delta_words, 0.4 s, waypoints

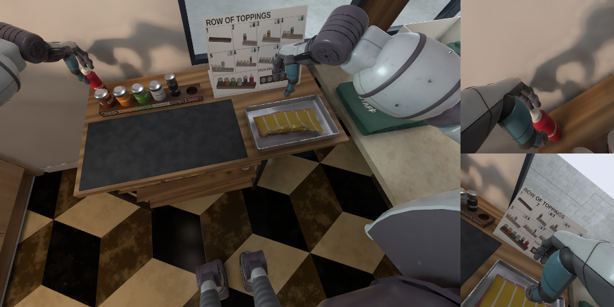R 183 464 500, 1 100 0, -22 0 98, 63, tips 22 16 154, 34 100 155, 10 100 155. L -592 537 637, -2 100 9, 23 9 -97, 58, tips 21 -19 153, 33 -97 155, 9 -97 154. Base. Camera 1420, 0 90 44, 100 0 0

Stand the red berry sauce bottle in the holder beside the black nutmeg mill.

R right 0 tipaway 0 open 1t500500500i500500500 L down 20 tipaway 0t500500500i500500500m500501500 B500500500
